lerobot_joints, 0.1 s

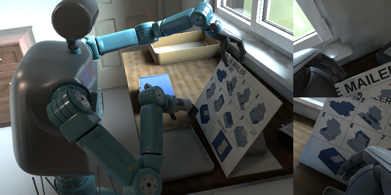R joints 48 27 -44 136 21 -92 70, 485 -50 837, 10 42 -90, 100 -2 10, 46, tips 15 17 125, 21 77 125, 4 78 125. L joints 109 6 -66 59 57 -81 63, 709 2 1007, 1 -29 -96, -99 -14 3, 40, tips 15 -20 124, 21 -74 125, 4 -75 125. Torso joints 164. Base. Camera 269 -925 1457, 8 86 -50, 98 -16 -10
{"right_j1.pos": 47.8, "right_j2.pos": 26.5, "right_j3.pos": -44.0, "right_j4.pos": 135.7, "right_j5.pos": 20.7, "right_j6.pos": -92.1, "right_j7.pos": 70.5, "right_grip.pos": 48, "right_thumb_x.pos": 15.4, "right_thumb_y.pos": 16.7, "right_thumb_z.pos": 124.7, "right_index_x.pos": 21.3, "right_index_y.pos": 77.5, "right_index_z.pos": 125.2, "right_middle_x.pos": 4.4, "right_middle_y.pos": 77.5, "right_middle_z.pos": 125.2, "left_j1.pos": 109.0, "left_j2.pos": 5.8, "left_j3.pos": -66.1, "left_j4.pos": 58.6, "left_j5.pos": 57.2, "left_j6.pos": -80.7, "left_j7.pos": 62.6, "left_grip.pos": 42, "left_thumb_x.pos": 14.9, "left_thumb_y.pos": -19.6, "left_thumb_z.pos": 124.1, "left_index_x.pos": 21.1, "left_index_y.pos": -74.3, "left_index_z.pos": 125.4, "left_middle_x.pos": 3.8, "left_middle_y.pos": -74.7, "left_middle_z.pos": 125.4, "t1.pos": 163.9, "forward.pos": 0.0, "left.pos": 0.0, "turn_left.pos": 0.0}

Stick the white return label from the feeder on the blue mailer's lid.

{"right_j1.pos": 47.8, "right_j2.pos": 26.6, "right_j3.pos": -44.0, "right_j4.pos": 135.7, "right_j5.pos": 20.7, "right_j6.pos": -92.0, "right_j7.pos": 70.5, "right_grip.pos": 48, "right_thumb_x.pos": 15.5, "right_thumb_y.pos": 16.5, "right_thumb_z.pos": 124.7, "right_index_x.pos": 21.2, "right_index_y.pos": 77.6, "right_index_z.pos": 125.2, "right_middle_x.pos": 4.4, "right_middle_y.pos": 77.6, "right_middle_z.pos": 125.2, "left_j1.pos": 108.8, "left_j2.pos": 5.5, "left_j3.pos": -66.2, "left_j4.pos": 58.5, "left_j5.pos": 57.1, "left_j6.pos": -80.4, "left_j7.pos": 62.8, "left_grip.pos": 32, "left_thumb_x.pos": 14.9, "left_thumb_y.pos": -24.6, "left_thumb_z.pos": 124.1, "left_index_x.pos": 21.1, "left_index_y.pos": -69.3, "left_index_z.pos": 125.4, "left_middle_x.pos": 3.8, "left_middle_y.pos": -69.7, "left_middle_z.pos": 125.4, "t1.pos": 163.9, "forward.pos": 0.0, "left.pos": 0.1, "turn_left.pos": 0.0}
